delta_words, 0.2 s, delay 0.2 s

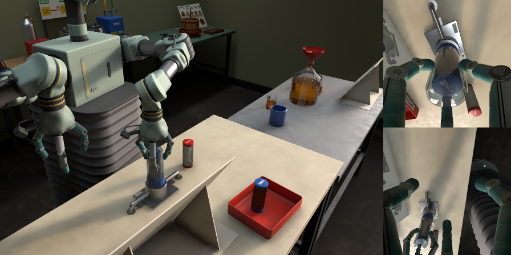R -335 483 685, 0 100 0, -37 0 93, 99, tips 0 -58 147, 50 29 146, -50 29 147. L -108 577 812, 0 100 -1, -87 1 48, 48, tips 0 32 146, 27 -17 146, -28 -17 146. Base. Camera 724, 1 49 87, 100 -2 0

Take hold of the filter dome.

R right 0 open 1t500500500i501500501m500501501 L up 1 cw 9 close 14t500493498i491506496m509505496 B500500500
